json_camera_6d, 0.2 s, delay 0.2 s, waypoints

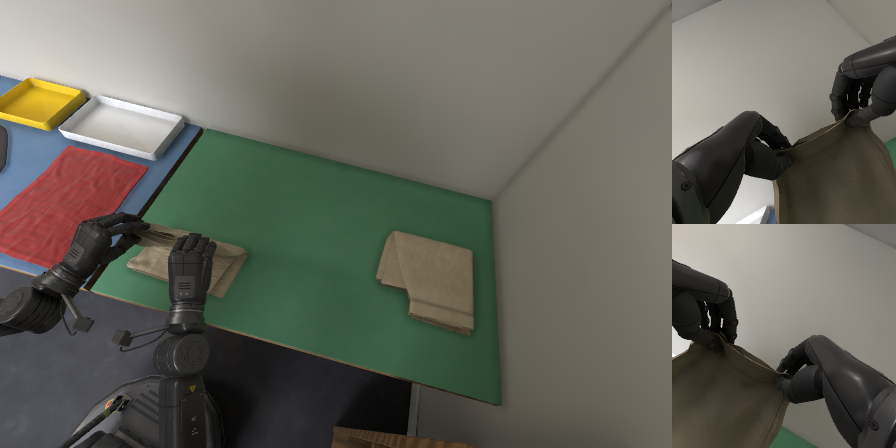R -307 44 663, -15 -50 85, 11 -87 -49, 0, tips 16 42 123, 21 57 125, 3 55 125, -12 51 122, -27 53 109. L -419 11 668, 44 -34 83, -30 82 49, 1, tips 15 -38 124, 20 -56 126, 3 -54 125, -12 -48 122, -28 -50 109. Base. Camera 885, 11 -53 -84
{"right": {"position": [-0.307, 0.044, 0.663], "rotation": [-0.983, -0.019, -0.184, 0.108, -0.867, -0.486], "gripper": 0.000, "thumb": [0.016, 0.042, 0.123], "index": [0.021, 0.057, 0.125], "middle": [0.003, 0.055, 0.125], "ring": [-0.012, 0.051, 0.122], "little": [-0.027, 0.053, 0.109]}, "left": {"position": [-0.419, 0.011, 0.668], "rotation": [0.848, 0.461, -0.261, -0.295, 0.820, 0.490], "gripper": 0.001, "thumb": [0.015, -0.038, 0.124], "index": [0.020, -0.056, 0.126], "middle": [0.003, -0.054, 0.125], "ring": [-0.012, -0.048, 0.122], "little": [-0.028, -0.050, 0.109]}, "base": [0.000, 0.000, 0.000]}

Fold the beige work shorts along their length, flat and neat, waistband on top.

{"right": {"position": [-0.301, 0.019, 0.633], "rotation": [-0.981, -0.035, -0.191, 0.118, -0.888, -0.444], "gripper": 0.000, "thumb": [0.018, 0.060, 0.115], "index": [0.020, 0.047, 0.121], "middle": [0.004, 0.050, 0.122], "ring": [-0.012, 0.051, 0.122], "little": [-0.027, 0.053, 0.109]}, "left": {"position": [-0.414, -0.013, 0.638], "rotation": [0.850, 0.456, -0.263, -0.304, 0.833, 0.462], "gripper": 0.000, "thumb": [0.018, -0.060, 0.115], "index": [0.020, -0.041, 0.120], "middle": [0.004, -0.049, 0.123], "ring": [-0.012, -0.048, 0.122], "little": [-0.028, -0.050, 0.109]}, "base": [0.000, 0.000, 0.000]}
